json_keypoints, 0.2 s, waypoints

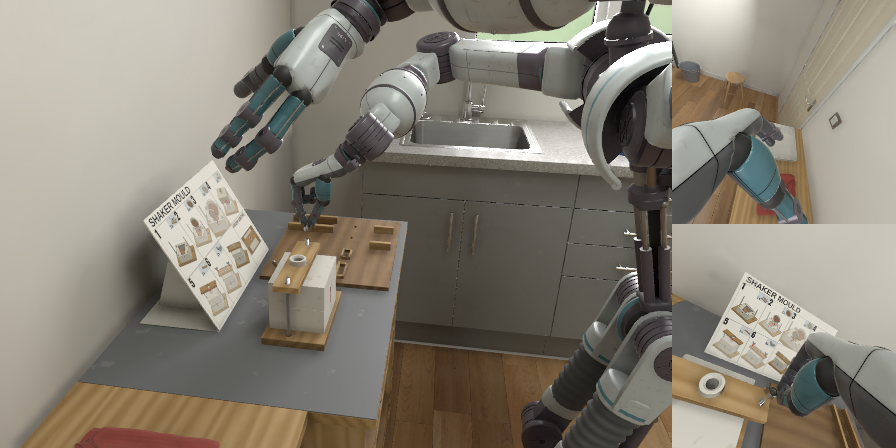R 666 -104 211, 10 -2 -99, 98 -16 10, 0, tips 20 50 152, 26 66 154, 9 56 79. L 600 500 606, 78 -4 -63, 19 -94 30, 119, tips 21 14 152, 30 -130 154, 6 -130 154. Base. Camera 345 1180 787, 18 -90 -41, -98 -20 1
{"right": {"points": [653.3, -102.1, 330.2, 655.8, -102.7, 209.8, 675.5, -105.9, 211.9], "thumb": [20.2, 50.1, 152.3], "index": [25.7, 66.4, 154.4], "middle": [8.7, 55.8, 79.0]}, "left": {"points": [506.9, 504.6, 681.1, 613.3, 434.4, 626.6, 587.4, 564.7, 585.5], "thumb": [21.4, 13.5, 151.9], "index": [29.9, -129.6, 153.6], "middle": [5.8, -130.1, 154.5]}, "base": [0.0, 0.0, 0.000]}

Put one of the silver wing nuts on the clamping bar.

{"right": {"points": [653.5, -102.3, 328.2, 655.8, -102.7, 207.9, 675.4, -105.9, 209.9], "thumb": [27.9, 85.3, 135.2], "index": [31.7, 31.5, 134.5], "middle": [8.8, 55.0, 79.6]}, "left": {"points": [506.7, 504.1, 681.5, 613.1, 433.9, 627.0, 587.3, 564.2, 585.9]}, "base": [0.1, 0.1, 0.000]}
